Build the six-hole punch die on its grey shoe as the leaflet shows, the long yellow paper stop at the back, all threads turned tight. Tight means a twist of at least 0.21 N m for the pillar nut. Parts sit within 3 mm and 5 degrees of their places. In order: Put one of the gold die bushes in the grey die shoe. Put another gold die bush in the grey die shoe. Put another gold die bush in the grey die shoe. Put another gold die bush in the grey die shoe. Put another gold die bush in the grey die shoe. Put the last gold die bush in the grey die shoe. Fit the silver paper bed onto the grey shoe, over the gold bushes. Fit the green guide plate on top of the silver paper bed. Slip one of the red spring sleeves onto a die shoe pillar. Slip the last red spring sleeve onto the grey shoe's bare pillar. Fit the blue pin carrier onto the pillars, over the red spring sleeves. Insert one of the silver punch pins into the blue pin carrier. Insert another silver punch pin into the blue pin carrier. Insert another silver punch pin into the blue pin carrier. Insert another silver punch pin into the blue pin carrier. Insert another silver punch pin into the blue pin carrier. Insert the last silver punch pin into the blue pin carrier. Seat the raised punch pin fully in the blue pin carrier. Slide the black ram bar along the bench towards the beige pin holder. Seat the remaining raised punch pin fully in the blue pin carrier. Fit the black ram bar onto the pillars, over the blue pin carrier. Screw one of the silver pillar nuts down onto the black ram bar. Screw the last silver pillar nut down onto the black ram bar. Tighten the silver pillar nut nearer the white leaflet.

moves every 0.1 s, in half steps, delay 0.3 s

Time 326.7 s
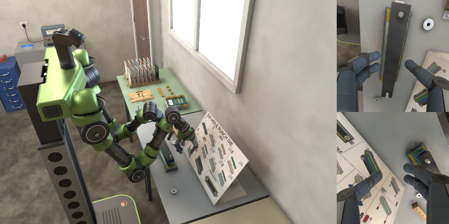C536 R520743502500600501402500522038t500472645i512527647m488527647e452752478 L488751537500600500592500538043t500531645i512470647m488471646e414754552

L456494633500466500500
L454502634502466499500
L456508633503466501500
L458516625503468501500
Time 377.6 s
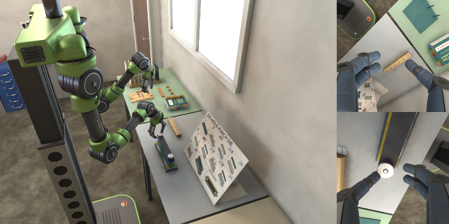C536 R480755552500600501426501432044t500465646i512526647m488526647e422707466 L465708608500600500546500589044t500531645i512470647m488470646e395707569

R516498533t500507499
R484498557t500501500
R459498547t500498500
R452500521
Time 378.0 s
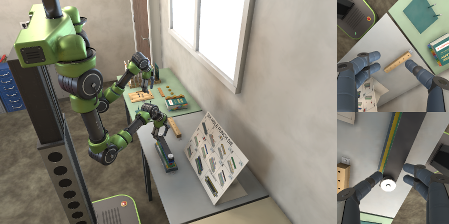C536 R486756548500600500426500433035t500474646i512526647m488526647e422707465 L466708607500600500546500589044t500531645i512470647m488470646e395707569

R464500487
R487498463
R512498450
R530500446
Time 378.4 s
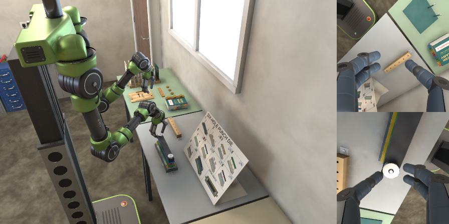C536 R480756555500600500426500433036t500473645i512526647m488526647e424707469 L466708608500600500546500589044t500531645i512470647m488470646e395707569

R542502462t500509499
R540502489t500511498
R522500520
R496500535t500501500
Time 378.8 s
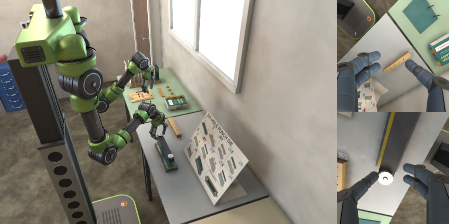C536 R482755549500600501426500432043t500466646i512526647m488526647e422707465 L466708608500600500546500589044t500531645i512470647m488470646e395707569

R480500536t500498501
R477498528499498498500
R484498517499494498500
R493498507500490500500t500499500
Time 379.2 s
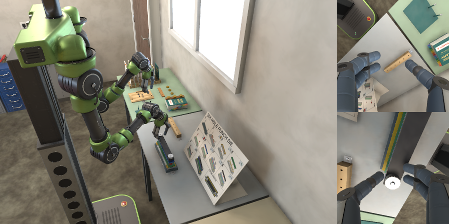C536 R485756552500600500426500433035t500474645i512526647m488526647e424707468 L466708607500600500546500589044t500531645i512470647m488470646e395707569

R496498500500490500500
R499498498
hold
hold
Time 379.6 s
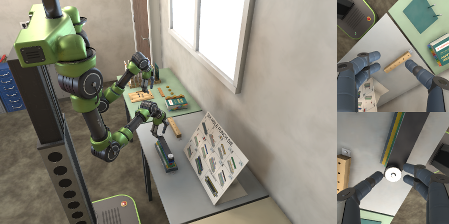C536 R483756554500600500428500430036t500473646i512526647m488526647e424707469 L466708607500600500546500589044t500531645i512470647m488470646e395707569

hold
R497500499t500505500i500495500m500496500
R496500500503500501500t500506500i500494500m500495500
hold
Rt500506500i500494500m500495500
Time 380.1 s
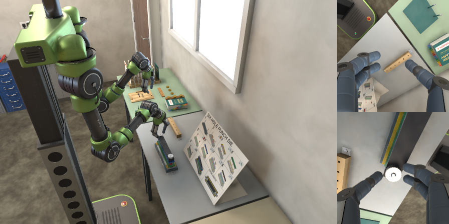C536 R483756554500600500430500429036t500473646i512526647m488526647e424707469 L466708607500600500546500589044t500531645i512470647m488470646e395707569

R497500499500500500500t500506500i500494500m500495500
R497500499500502500500t500501500i500499500m500495500
R499500498500514500500m500495500
R499500498500530500500t500507498i500494498m500497499
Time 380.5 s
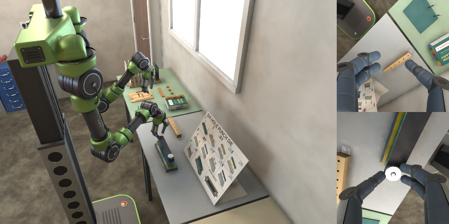C536 R483756554500600501430500429024t500479646i512520647m488520647e424707468 L466708607500600500546500589044t500531645i512470647m488470646e395707569

R499500498500542500500t500519493i500485495m500490496
R499500498500546500500t500523490i500482493m500486494
R499498498500548500500t500523489i500482493m500486494
R499498498500550500500t500525488i500480492m500484493
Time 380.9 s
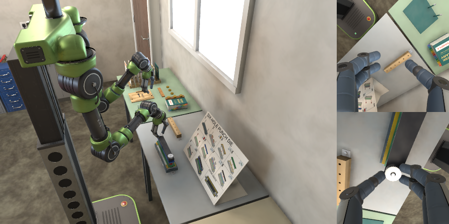C536 R483756554500600501424500436022t500479646i512519647m488518647e424707469 L466708607500600500546500589044t500531645i512470647m488470646e395707569

R498498497500550500500t500526487i500478491m500483493
R498498497500550500500t500527486i500477490m500482492
R498498497499550498500
R498498497499550498500
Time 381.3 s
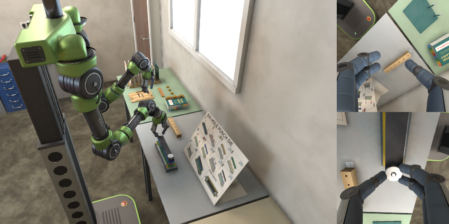C536 R483756554499600501408500461019t500481645i512519647m488516646e425707472 L466708607500600500546500589044t500531645i512470647m488470646e395707569

R498498497500548500500
R498498497500548500500
R498496497500548500500
R498496497500550500500
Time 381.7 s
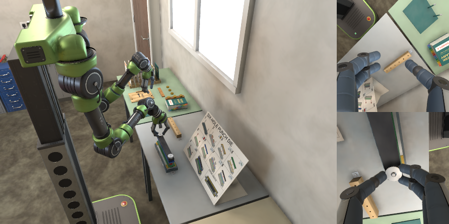C536 R483756554500600501401500488019t500482645i512519647m488516646e426706475 L466708607500600500546500589044t500531645i512470647m488470646e395707569

R497498495500550500500
R497496495500550500500
R497496495500550500500
R497496495498550501500
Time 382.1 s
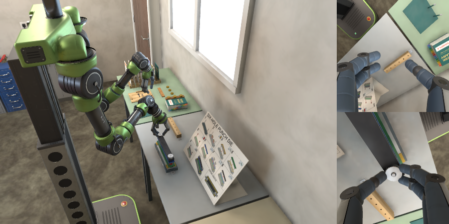C536 R483756554500600501401500511019t500482645i512519647m488516646e427705478 L466708607500600500546500589044t500531645i512470647m488470646e395707569

R497498495498550501500
R497498495498548501500
R497496495500548500500
R497496495500546500500
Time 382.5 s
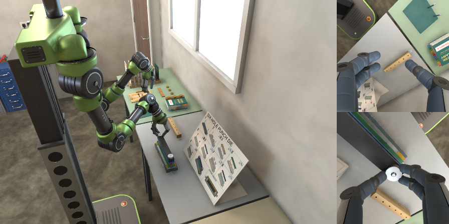C536 R484756554500600501407500538019t500482645i512519647m488516646e429704482 L466708608500600500546500589044t500531645i512470647m488470646e395707569

R497496495500534500500
hold
hold
R497496495498504501500
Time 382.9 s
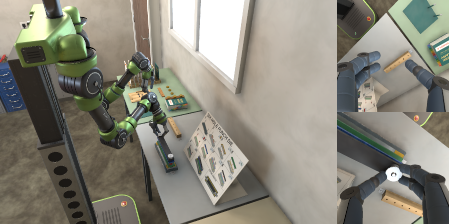C536 R484756554500600501420499560019t500482645i512519647m488516646e431703486 L466708607500600500546500589044t500531645i512470647m488470646e395707569

hold
hold
R497496495500500500500
R498498497
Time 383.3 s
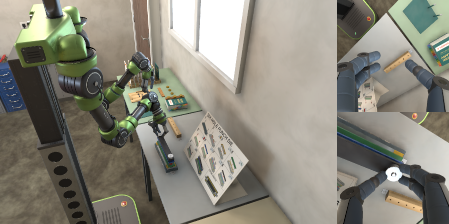C536 R484756554500600501424500565019t500482645i512519647m488516646e432703487 L466708608500600500546500589044t500531645i512470647m488470646e395707569

hold
hold
hold
R499498498
hold
